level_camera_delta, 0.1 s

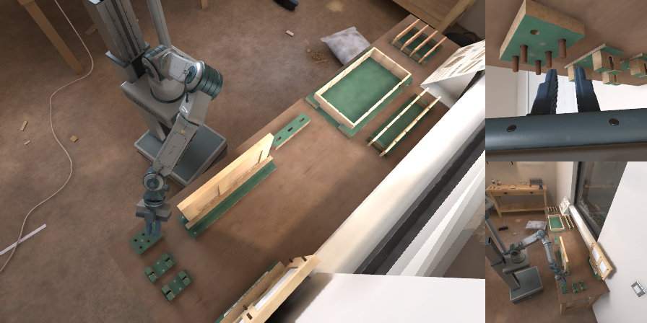R -274 972 122, -12 70 -70, 98 0 -18, 19. Base. Camera 1041, 5 92 39, 100 -5 0

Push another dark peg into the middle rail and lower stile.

R499507499 B500500500
